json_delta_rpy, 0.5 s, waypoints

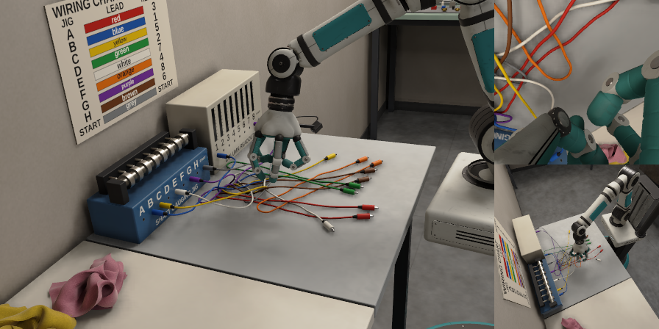R 499 267 99, 2 33 -94, 4 94 33, 35, tips 0 28 100, 26 -8 108, 14 20 146, -15 19 147, -26 -9 108. Camera -70 1227 666, 50 -75 -43, -85 -52 -8

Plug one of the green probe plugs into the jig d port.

{"arm": {"position": {"x": -51.6, "y": -62.8, "z": -11.0}, "rotation": {"roll": -0.5, "pitch": 0.4, "yaw": 36.7}, "thumb": {"thumb_x": 0.0, "thumb_y": -0.1, "thumb_z": 0.1}, "index": {"index_x": 0.1, "index_y": -0.1, "index_z": 0.2}, "middle": {"middle_x": -0.3, "middle_y": -0.4, "middle_z": -0.3}, "ring": {"ring_x": -0.1, "ring_y": 0.0, "ring_z": -0.5}, "little": {"little_x": 0.2, "little_y": 0.1, "little_z": 0.6}}}
